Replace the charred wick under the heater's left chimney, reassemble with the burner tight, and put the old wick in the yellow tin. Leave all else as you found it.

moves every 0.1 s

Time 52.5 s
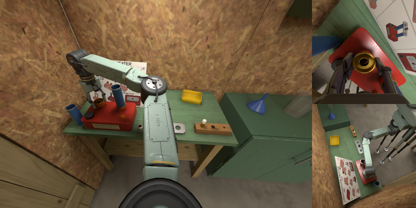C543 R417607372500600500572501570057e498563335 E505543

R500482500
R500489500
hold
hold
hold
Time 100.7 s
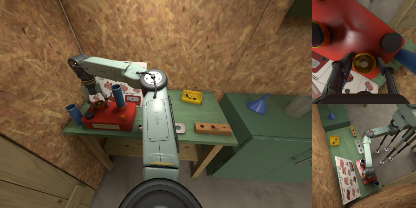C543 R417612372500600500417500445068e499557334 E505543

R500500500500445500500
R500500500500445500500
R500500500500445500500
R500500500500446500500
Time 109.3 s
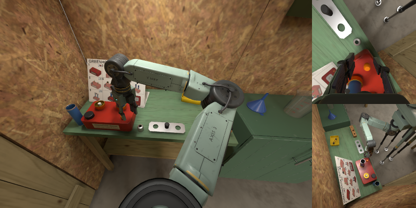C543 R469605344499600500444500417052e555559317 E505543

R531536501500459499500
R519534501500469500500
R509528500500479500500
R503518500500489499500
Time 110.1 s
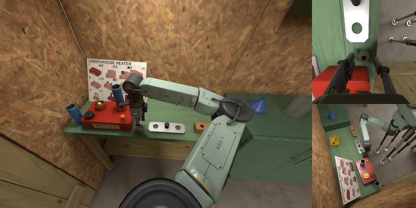C543 R479622344500600500493500400052e563570313 E505543

R500500500
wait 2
R499510500500500500491
R499519500
R499519500
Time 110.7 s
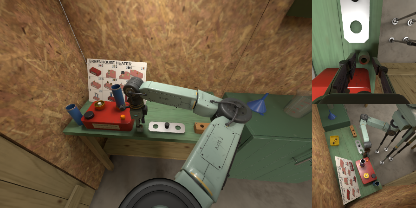C543 R479627344500600500493500400043e563572313 E505543

R500513500
R500507500
hold
hold
R500500500500500500480
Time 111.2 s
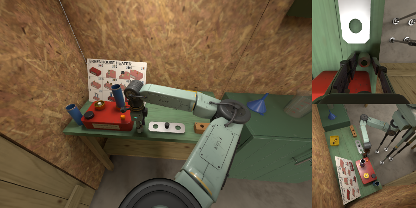C543 R479630344500600500493500400043e563574313 E505543

hold
hold
hold
hold
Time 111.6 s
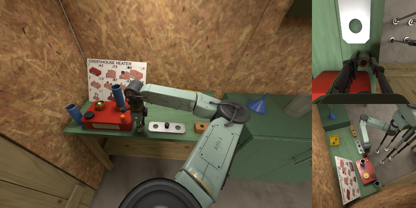C543 R479630344500600500493500400033e563574313 E505543

hold
hold
hold
R500488500500498500500
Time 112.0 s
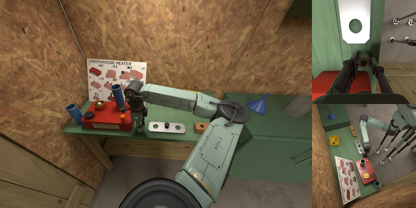C543 R479630344500600500493500400032e563574313 E505543

R499474500500496500500
R497461500500490500500
R494454500500484500500
R489451499500480499500e487470505
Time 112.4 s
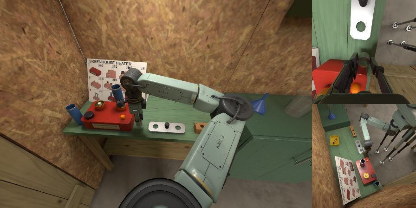C543 R477614344499600500507500400032e562566314 E505543

R482452499500477499500e481465507
R474456500500475500500e475471511
R468460500499474500500
R461468502500473500500
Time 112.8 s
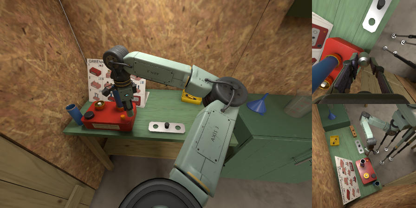C543 R467595344500600500543500410032e551554318 E505543

R456476505500473500500
R452484510500472500500
R451491514500472500500
R453500519501473501500
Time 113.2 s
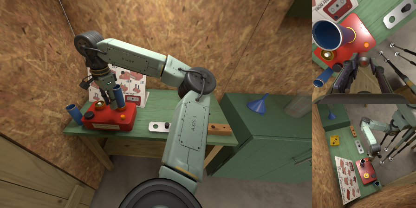C543 R447587348501600499576499435032e530552328 E505543

R454505523501473501500e456495510
R458510528501475501500e458495507
R461513532501476501500
R466518534501478501500
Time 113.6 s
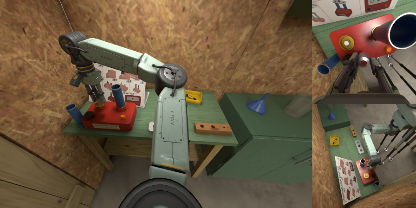C543 R428590360500600499595499470032e510552332 E505543

R470521533502482500500
R477519526502487500500
R486516518501491501500
R494513510501495501500
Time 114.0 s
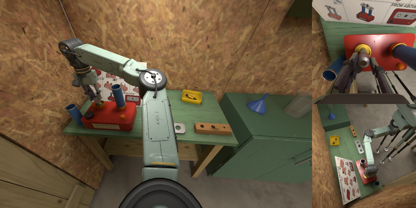C543 R417598370500600499600500491032e497557334 E505543

R499509505
R500505501
hold
hold
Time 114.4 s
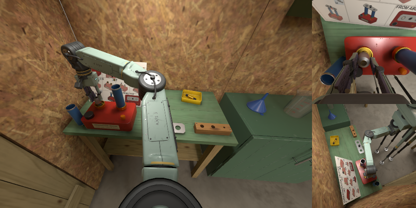C543 R417601371500600500600500492032e497558334 E505543

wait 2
R501501500
R501504500
R501509500
R501514500
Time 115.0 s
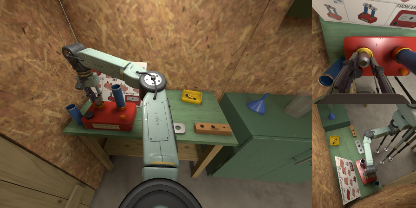C543 R417602371500600500600500492032e498559334 E505543

R501514500
R500510500
hold
hold
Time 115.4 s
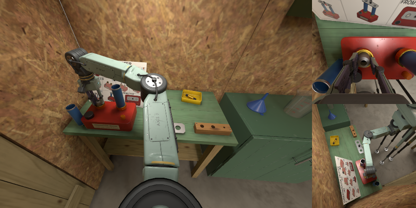C543 R417607371500600500600500492032e498561335 E505543

R500500500500500500514
R500500500500500500509
hold
hold
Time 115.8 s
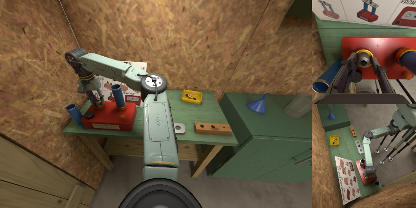C543 R417607371500600500600500492042e498561335 E505543

hold
hold
R500489500
R499478499
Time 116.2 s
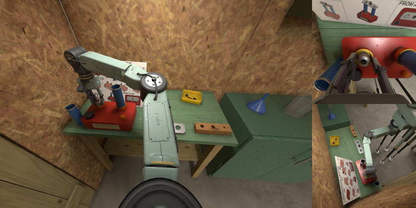C543 R417603371500600500600500492042e498560334 E505543

R492476496
R484481492500500500525
R470484486
R458486480
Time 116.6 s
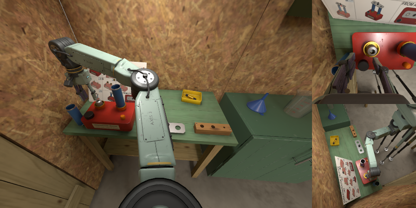C543 R407595367500600500600500492052e491556333 E505543

R452491476
R453495477
R462501481
R472505486
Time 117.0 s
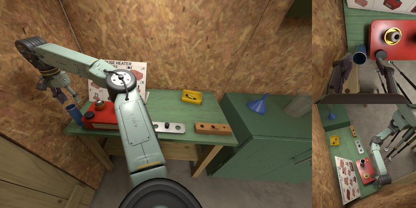C543 R390594358500600500600500492067e473554328 E505543

R485508493
R496507498
R500505500
hold
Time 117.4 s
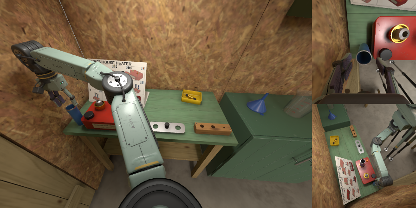C543 R387596356500600500600500492067e470556327 E505543

R500501500
hold
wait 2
R500509500500500500491
R500519500
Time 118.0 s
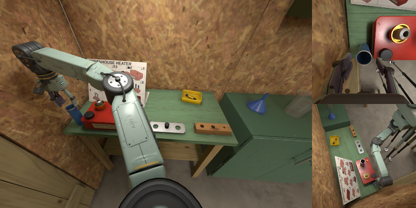C543 R387598356500600500600500492066e470556328 E505543

R500524500
R500524500
R500518500
R500512500
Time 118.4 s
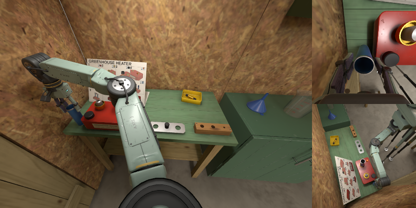C543 R387608356500600500600500492058e472561329 E505543

R500505500
hold
R500500500
R500500500500500500480
hold
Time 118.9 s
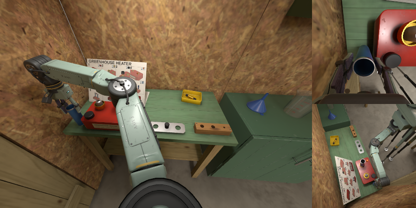C543 R387609356500600500600500492057e472562329 E505543

hold
hold
hold
hold
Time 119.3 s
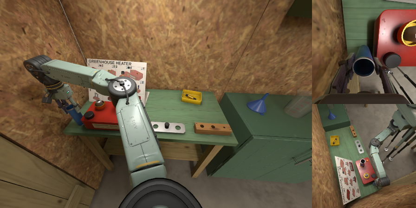C543 R387609356500600500600500492048e472562329 E505543

hold
hold
hold
hold
R500488500
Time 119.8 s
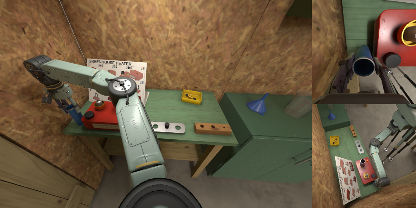C543 R387609356500600500600500492048e472562329 E505543

R500475501
R502463506
R503457513
R505456522
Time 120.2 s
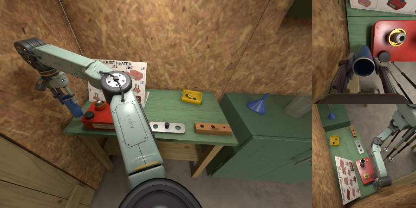C543 R388592361500600500600500492048e469555326 E505543

R508459527
R514464531
R520469531
R529473524
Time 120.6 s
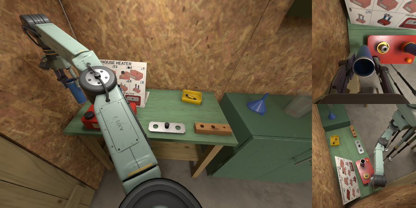C543 R395577373499600499600501492048e460548319 E505543

R537478514
R542485504
R542492493
R534499489
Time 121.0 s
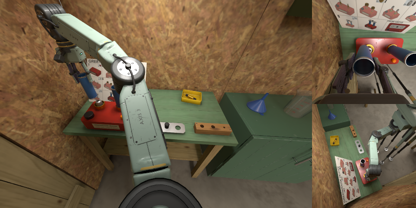C543 R413572374500600501600500492048e480544326 E505543

R523504490
R511507494
R503507498
R500504500
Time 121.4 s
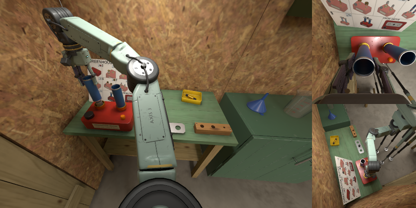C543 R417574372500600500600500492048e490545329 E505543

R500502500
hold
hold
hold
R500501499
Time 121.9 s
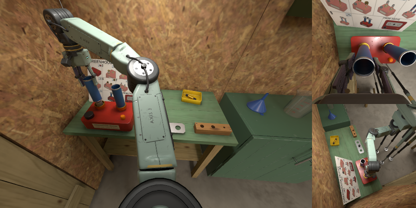C543 R417575372500600500600500492048e490545329 E505543

R500503498
R500510499
R500518499
R500521500
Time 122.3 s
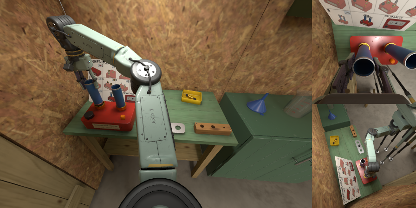C543 R417581371500600500600500492048e492547330 E505543

R500518500
R500513500
R500513499500500500500
R500513500
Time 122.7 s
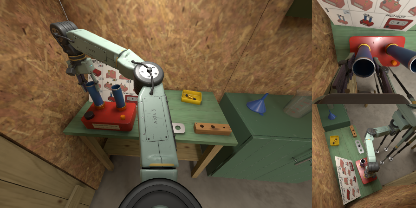C543 R417584371499600501600501492048e494549331 E505543

hold
hold
hold
R500497500
R500487500
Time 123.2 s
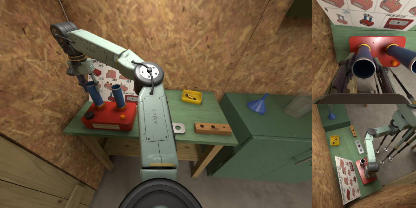C543 R417584371499600501600501492048e494549331 E505543

R499479501
R499478500
R500485500
R500491501
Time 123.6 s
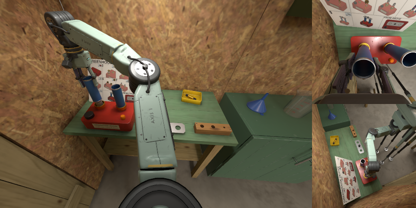C543 R417576372500600500600500492048e491546329 E505543

R500496500499500500500
R500498500
hold
R500499500
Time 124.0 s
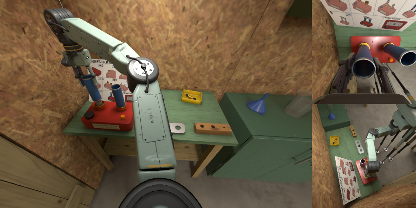C543 R417575372500600500600500492048e490545329 E505543

hold
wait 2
R500501499502500500500
R500503497503500500500
R501510498
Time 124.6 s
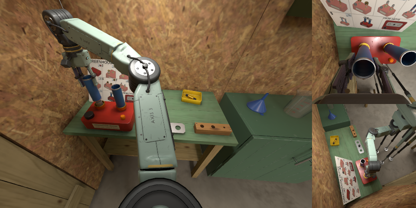C543 R417575371500600502600500492048e492545329 E505543

R500518500
R500521501
R500519500
R500514499
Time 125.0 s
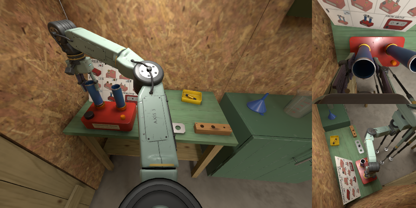C543 R417584371500600502600500492048e495549331 E505543

R500508500
R500503500
hold
hold
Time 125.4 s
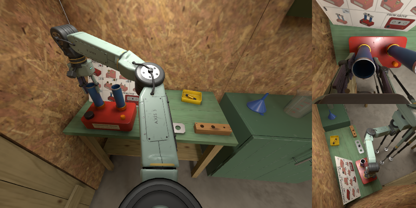C543 R417586371500600502600501492048e495550331 E505543

hold
R500500500500500500515
R500500500500500500509
hold
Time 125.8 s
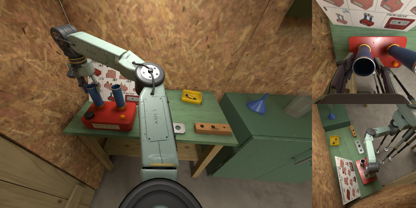C543 R417586371500600502600501492057e495550331 E505543

hold
hold
hold
R501489500
R500477500
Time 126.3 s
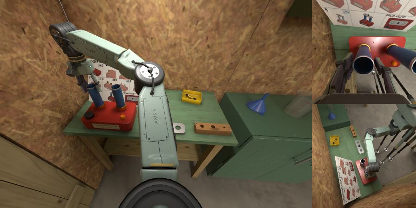C543 R417583371500600502600500492057e495549331 E505543

R500471500
R501471499
R507470495
R516472490500500500487
